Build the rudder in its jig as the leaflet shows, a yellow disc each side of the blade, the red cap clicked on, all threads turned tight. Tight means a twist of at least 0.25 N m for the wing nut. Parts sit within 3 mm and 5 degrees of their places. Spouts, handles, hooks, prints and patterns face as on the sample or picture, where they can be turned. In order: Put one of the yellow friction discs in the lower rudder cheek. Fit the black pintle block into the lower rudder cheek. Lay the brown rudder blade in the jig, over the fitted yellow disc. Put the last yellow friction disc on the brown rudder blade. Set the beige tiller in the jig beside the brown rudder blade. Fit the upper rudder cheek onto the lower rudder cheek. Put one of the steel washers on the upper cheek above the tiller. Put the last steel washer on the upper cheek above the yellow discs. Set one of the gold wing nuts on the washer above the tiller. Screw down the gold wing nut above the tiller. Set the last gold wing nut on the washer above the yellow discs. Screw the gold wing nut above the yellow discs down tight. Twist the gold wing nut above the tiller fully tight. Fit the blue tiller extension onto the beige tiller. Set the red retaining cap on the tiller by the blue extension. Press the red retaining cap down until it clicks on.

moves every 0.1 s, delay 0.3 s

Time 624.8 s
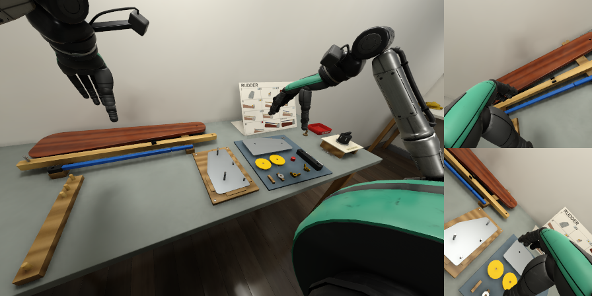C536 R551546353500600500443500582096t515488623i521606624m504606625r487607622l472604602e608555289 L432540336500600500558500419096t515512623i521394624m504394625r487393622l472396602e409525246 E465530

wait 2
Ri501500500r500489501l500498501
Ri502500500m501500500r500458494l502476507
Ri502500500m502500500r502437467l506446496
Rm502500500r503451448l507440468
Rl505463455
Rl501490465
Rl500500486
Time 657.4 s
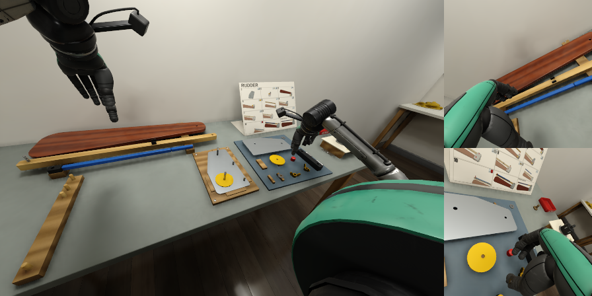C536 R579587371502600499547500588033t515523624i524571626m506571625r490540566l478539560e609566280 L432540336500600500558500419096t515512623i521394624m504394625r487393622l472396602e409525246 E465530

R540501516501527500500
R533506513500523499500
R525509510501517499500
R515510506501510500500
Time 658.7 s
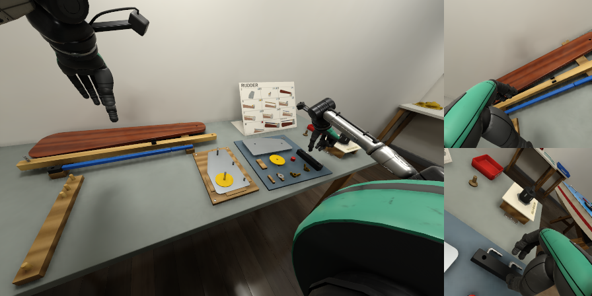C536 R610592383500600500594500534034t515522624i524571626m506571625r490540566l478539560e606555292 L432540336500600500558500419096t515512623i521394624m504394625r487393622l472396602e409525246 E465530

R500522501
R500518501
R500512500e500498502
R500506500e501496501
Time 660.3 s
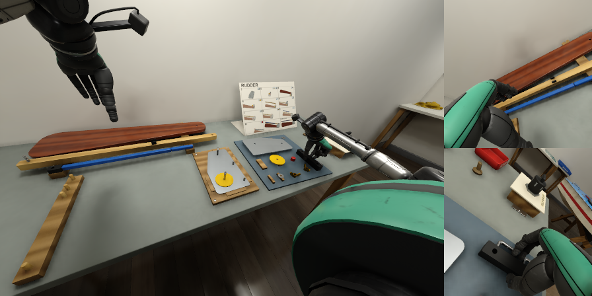C536 R609605384500600500594500533031t515523624i524569625m506570625r490540566l478539560e606556292 L432540336500600500558500419096t515512623i521394624m504394625r487393622l472396602e409525246 E465530

Rt500501500i500499500m500499500
Rt501509498i499496499m500497498r500500499l501501499
Rt502517495i498492497m500493496r500500497l501500497
Rt502522493i498490496m499490495l501500497
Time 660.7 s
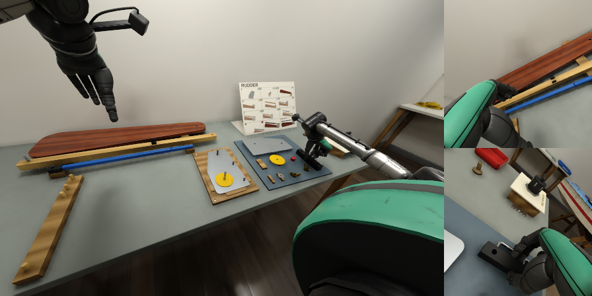C536 R609605384500600500594500533021t515527625i524563626m506563626r490540566l478539560e606556292 L432540336500600500558500419096t515512623i521394624m504394625r487393622l472396602e409525246 E465530

Rt502520493m499491496r500500497l501500497
Rt502521493i499489496m499490496r500500497l501500497
Rr500500497
Rr500500497l500500498
hold
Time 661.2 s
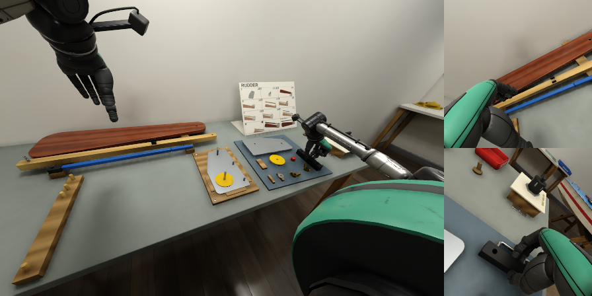C536 R609605384500600500594500533019t515529624i523563625m506563625r490540563l479539557e606556292 L432540336500600500558500419096t515512623i521394624m504394625r487393622l472396602e409525246 E465530

Rr500501497l500501498
hold
hold
Rr499501499l500501499
hold
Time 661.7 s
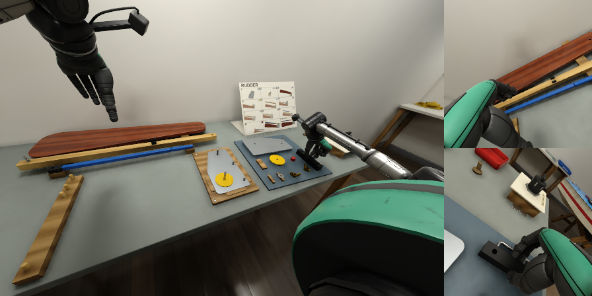C536 R609605384500600500594500533019t515529624i524563625m506563625r490540559l479539553e606556292 L432540336500600500558500419096t515512623i521394624m504394625r487393622l472396602e409525246 E465530

R500499499
Rr500501499l500501499
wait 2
R500497500
R500494500
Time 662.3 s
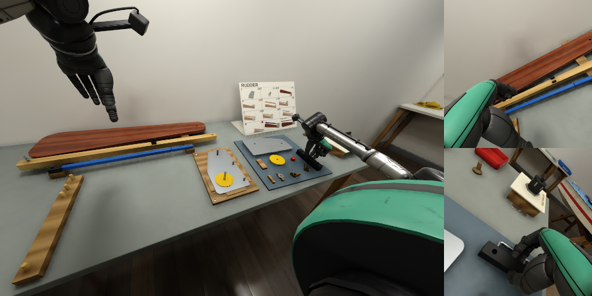C536 R609605384500600500594500533019t515529624i524563625m506563625r490542556l478541551e606556292 L432540336500600500558500419096t515512623i521394624m504394625r487393622l472396602e409525246 E465530

R499488500
R499483499
R499475499
R497469499
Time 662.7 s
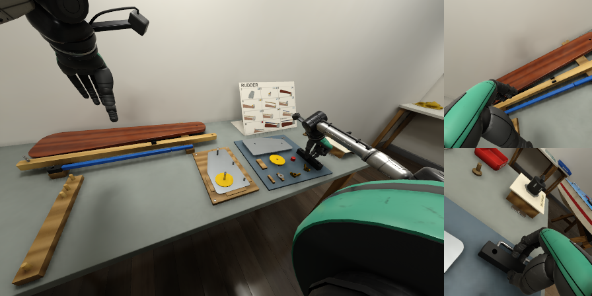C536 R609603384500600500594500533019t515529624i524563625m506563625r490542556l478542551e606556292 L432540336500600500558500419096t515512623i521394624m504394625r487393622l472396602e409525246 E465530

R490468500
R481471500
R469478501
R459485501499499500500
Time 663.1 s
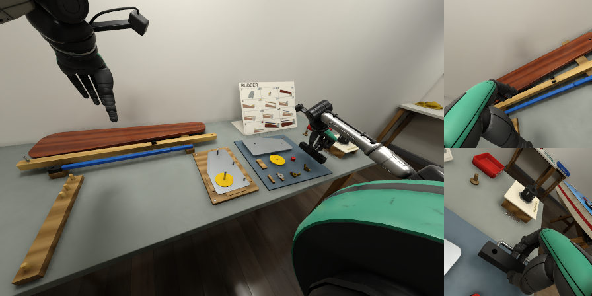C536 R608592384500600501594500533019t515529624i524563625m506563625r490542556l478542551e606555292 L432540336500600500558500419096t515512623i521394624m504394625r487393622l472396602e409525246 E465530

R452489501
R449491501500499500500
R448492500
R448492500500499501500
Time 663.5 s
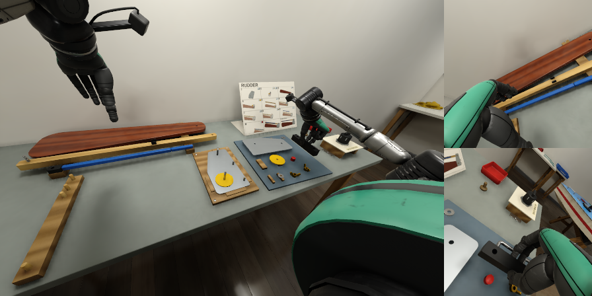C536 R594584384500600500594500534019t515529624i524563625m506563625r490542556l478542551e604549297 L432540336500600500558500419096t515512623i521394624m504394625r487393622l472396602e409525246 E465530

R449493500500499501500e480468519
R449494498500499501500e477471517
R451498491e479477514
R454499485500499501500t501521493i498489497m500490497r500501500
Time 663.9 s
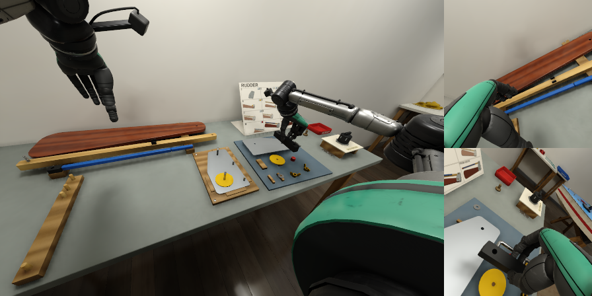C536 R571581384501600500594499535019t515529624i524563625m506563625r490542556l478542551e599534305 L432540336500600500558500419096t515512623i521394624m504394625r487393622l472396602e409525246 E465530

R457503477500498501500
R459506471
R461508468
R461509468499499500500
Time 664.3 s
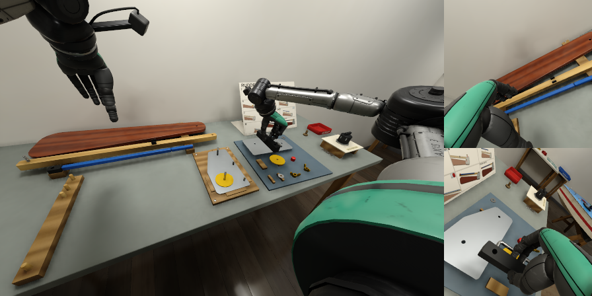C536 R553580380500600500593500536019t515529624i524563625m506563625r490542556l478542551e589524311 L432540336500600500558500419096t515512623i521394624m504394625r487393622l472396602e409525246 E465530

R463511469
R466513472500499501500
R473516477500499501500e484498508
R481518484e485502508
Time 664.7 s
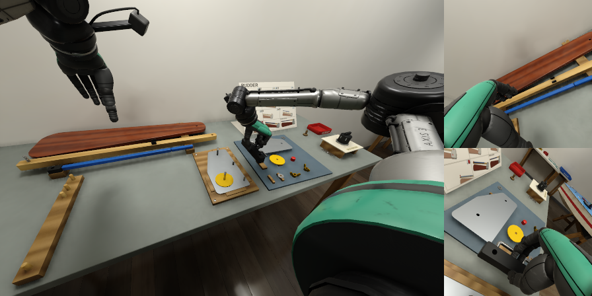C536 R533585365501600500592499538019t514529624i524563626m506563626r490543556l478542551e583520314 L432540336500600500558500419096t515512623i521394624m504394625r487393622l472396602e409525246 E465530

R489517491e490500505
R496513496e493500503
R499507499e498500501
hold
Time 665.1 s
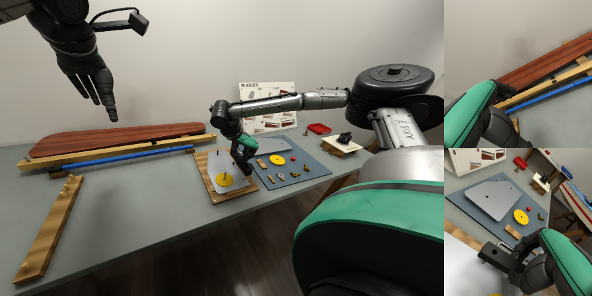C536 R523592357500600500592499539019t514529624i524563626m506563626r490543556l478542551e575518318 L432540336500600500558500419096t515512623i521394624m504394625r487393622l472396602e409525246 E465530

hold
hold
R503501501
R505502502499501499500
R504501501
